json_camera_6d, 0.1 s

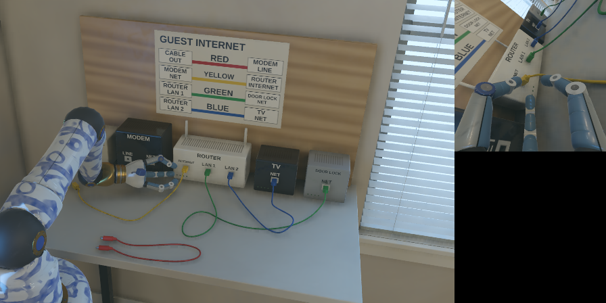R -176 70 1557, 94 0 34, -14 91 38, 36, tips 0 -25 147, 25 14 147, -21 12 147. Base. Camera 848, 4 -88 -47
{"arm": {"position": [-0.176, 0.070, 1.557], "rotation": [0.314, 0.408, -0.857, -0.142, 0.913, 0.382], "gripper": 0.036, "thumb": [0.000, -0.025, 0.147], "index": [0.025, 0.014, 0.147], "middle": [-0.021, 0.012, 0.147]}, "base": [0.000, 0.000, 0.000]}

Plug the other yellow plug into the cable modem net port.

{"arm": {"position": [-0.176, 0.070, 1.557], "rotation": [0.312, 0.408, -0.858, -0.142, 0.913, 0.382], "gripper": 0.034, "thumb": [0.000, -0.025, 0.147], "index": [0.022, 0.012, 0.147], "middle": [-0.022, 0.013, 0.146]}, "base": [0.000, 0.000, 0.000]}
